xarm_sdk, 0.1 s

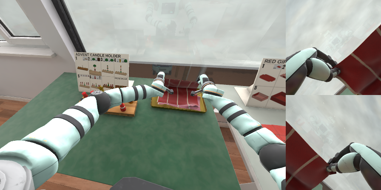R 762 -170 140, 65 5 -76, 76 6 65, 0, tips 12 36 105, 18 40 105, 4 43 106. L 742 65 138, 64 4 -77, -77 -5 -64, 0, tips 17 -39 102, 19 -47 106, 4 -38 101. Base. Head 15 38. Camera 156 22 588, 66 21 -72, 26 -97 -4
right.set_servo_cartesian([761.6, -170.0, 140.0, 139.7, 0.1, 94.1])
right.set_gripper_position(0)
right.move_thumb(12.2, 36.4, 105.3)
right.move_index(18.5, 40.4, 105.0)
right.move_middle(4.2, 42.7, 105.6)
left.set_servo_cartesian([742.3, 65.4, 138.2, -140.1, 0.1, -86.1])
left.set_gripper_position(0)
left.move_thumb(17.2, -39.3, 102.0)
left.move_index(19.4, -47.4, 106.1)
left.move_middle(3.5, -37.8, 101.2)
base.move(0.0, 0.0, 0.0)
head.move(15.1, 37.9)

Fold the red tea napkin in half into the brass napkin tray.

right.set_servo_cartesian([748.4, -170.7, 134.8, 140.8, -0.3, 94.1])
right.move_thumb(16.0, 66.5, 90.3)
right.move_index(15.3, 22.4, 95.6)
right.move_middle(4.2, 32.5, 99.9)
left.set_servo_cartesian([729.1, 64.3, 132.1, -141.3, -0.2, -86.1])
left.set_gripper_position(1)
left.move_thumb(16.4, -57.0, 92.6)
left.move_index(15.7, -27.0, 96.1)
left.move_middle(3.8, -37.2, 100.8)
base.move(0.1, 0.0, 0.0)
head.move(15.2, 37.9)
